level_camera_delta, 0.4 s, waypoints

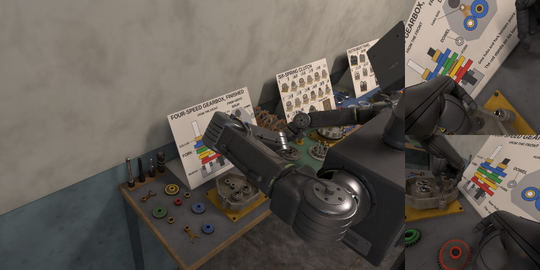R 311 774 936, -8 90 -42, -98 0 19, 47, tips 13 -2 104, 12 80 105, 6 37 63, -8 34 55, -18 33 50. L 180 743 841, -20 97 -12, 62 3 -79, 8, tips 12 -25 105, 13 -53 106, 6 -37 58, -8 -35 51, -18 -34 46. Base. Camera 825, 2 57 82, 100 -3 0

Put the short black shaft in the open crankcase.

R499500500500500500500t500500500i500500500m500500499r500500500l500500500 L334447482507508491505t500503500i500496499m499501505r500501504l500501504 B500500500
